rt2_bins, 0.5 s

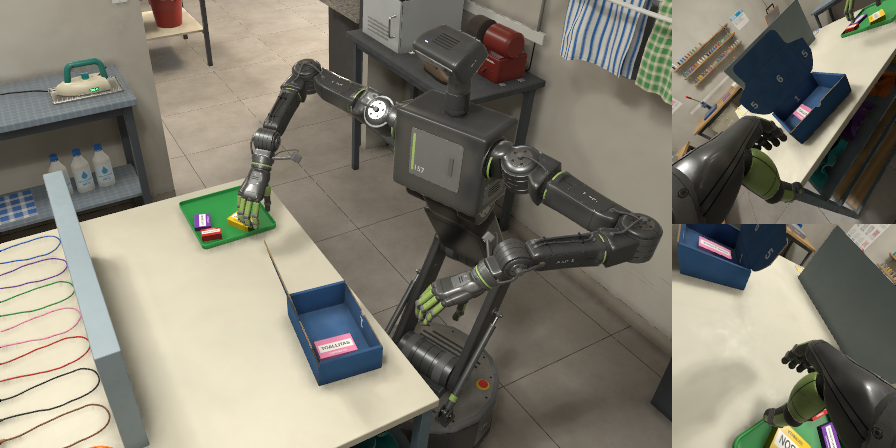R 388 -394 103, -1 0 -100, 93 36 -1, 73, tips 15 3 125, 21 91 126, 4 91 125, -13 92 122, -28 93 108. L 426 256 160, 12 -13 -99, -70 69 -17, 66, tips 15 -6 124, 21 -88 126, 4 -87 125, -13 -88 122, -27 -89 109. Base. Camera 1345 770 1180, -60 -54 -60, -67 74 0

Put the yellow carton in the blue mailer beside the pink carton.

0 113 47 120 128 128 92 61 128 128 128 128 128 128 128 128 128 128 128 128 128 128 128 128 128 128 128 128 128 79 128 128 128 128 128 128 128 128 128 128 128 128 128 128 128 128 128 128
